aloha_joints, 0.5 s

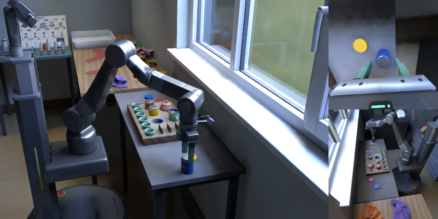R joints 43 43 61 0 75 -42, 451 -457 820, 0 0 -100, -2 -100 0, 66. Torso joints 253. Base. Camera 4 -1598 1584, 26 87 -42, 96 -29 0
[0.754, 0.755, 1.064, -0.001, 1.318, -0.733, 0.60, 0.253, 0.000, 0.000, 0.000]

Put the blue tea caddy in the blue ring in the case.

[0.753, 0.782, 1.101, -0.001, 1.253, -0.733, 0.36, 0.253, 0.000, 0.000, 0.000]
